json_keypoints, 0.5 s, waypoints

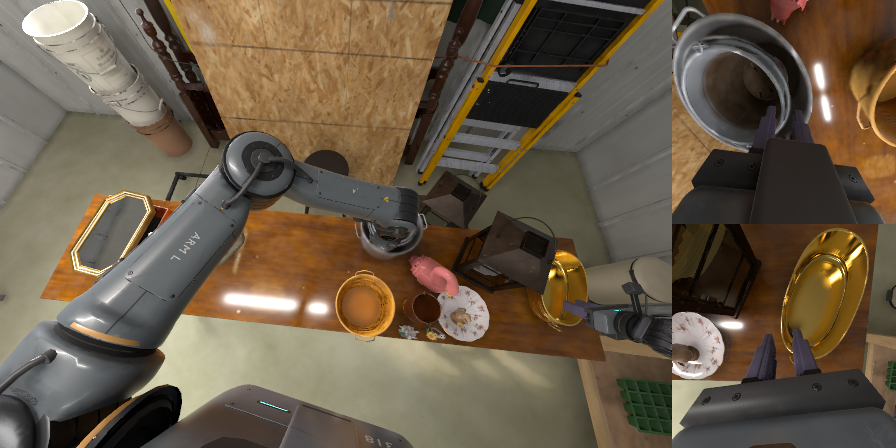R 423 -662 933, 35 8 -94, 34 -94 5, 26. L 476 -72 944, 13 -5 -99, -93 35 -14, 24. Base. Camera 214 15 1665, 35 10 -93, 26 -96 0
{"right": {"points": [381.2, -672.0, 1045.2, 414.8, -640.9, 931.9, 430.6, -684.0, 934.0]}, "left": {"points": [460.0, -66.2, 1063.2, 455.3, -64.0, 941.3, 496.3, -79.5, 947.4]}, "base": [0.0, 0.0, 0.000]}

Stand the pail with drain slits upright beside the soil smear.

{"right": {"points": [381.6, -672.6, 1044.3, 415.2, -641.3, 931.0, 431.0, -684.5, 933.1]}, "left": {"points": [461.9, -65.3, 1052.6, 467.9, -67.8, 932.4, 486.6, -74.9, 935.1]}, "base": [0.1, 0.0, 0.000]}
